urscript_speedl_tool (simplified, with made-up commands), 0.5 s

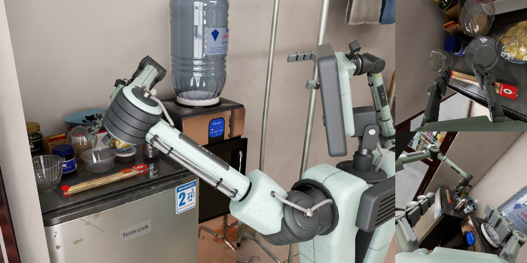R 288 164 956, -97 7 -23, -24 -43 87, 116. L -276 344 885, -63 77 -9, 47 47 75, 54. Camera 467, 0 35 94, 100 -1 0

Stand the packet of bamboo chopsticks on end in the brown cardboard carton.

right: speedl(in_tool([0.000, 0.000, 0.000, 0.00, 0.00, 0.00]), a=5)
right: rq_move(0)
left: speedl(in_tool([-0.079, 0.012, 0.008, 0.26, -0.11, -1.48]), a=5)
left: rq_move(136)
